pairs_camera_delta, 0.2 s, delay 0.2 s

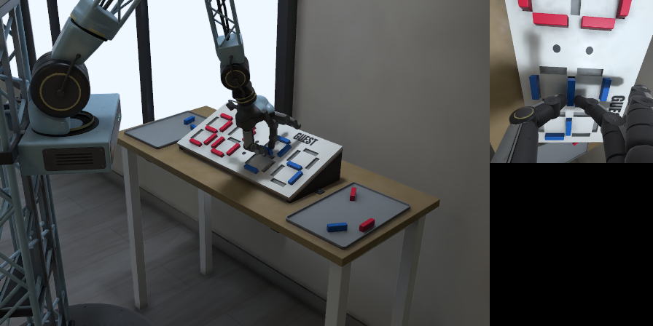R 67 -52 1793, 34 73 60, 67 -63 39, 10, tips 0 -19 176, 30 111 168, 0 14 178, -30 111 168. Base. Camera 822, 1 -90 -43

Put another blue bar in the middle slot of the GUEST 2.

position x=+2 y=+4 z=+1 rotation rx=+0.0 ry=+0.3 rz=+0.1 grip=-10 thumb thumb_x=+0 thumb_y=+4 thumb_z=-1 index index_x=+0 index_y=+5 index_z=-4 middle middle_x=+0 middle_y=-6 middle_z=-2 ring ring_x=+0 ring_y=+0 ring_z=+0 | base forward=+0 left=+0 turn_left=+0.0
